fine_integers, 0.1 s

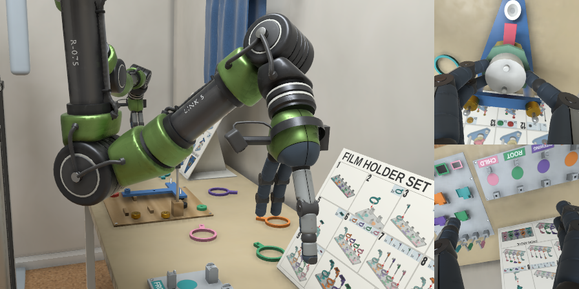R 301 -469 248, 0 1 -100, 14 99 0, 126, tips 0 -75 146, 12 74 147, -12 74 147. L 355 812 120, -1 -4 -100, -1 100 -4, 44, tips 0 31 145, 12 -30 147, -12 -30 146. Base. Camera 7 -970 481, 35 91 -22, 93 -35 3
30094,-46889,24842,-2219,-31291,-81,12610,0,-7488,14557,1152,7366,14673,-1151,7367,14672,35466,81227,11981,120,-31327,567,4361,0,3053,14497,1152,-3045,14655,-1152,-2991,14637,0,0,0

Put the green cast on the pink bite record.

30108,-46885,24822,-2219,-31288,-95,12610,0,-7483,14560,1151,7360,14675,-1152,7360,14675,35502,81242,11876,116,-31328,557,3465,0,2861,14448,1151,-2840,14602,-1152,-2787,14584,4,6,1
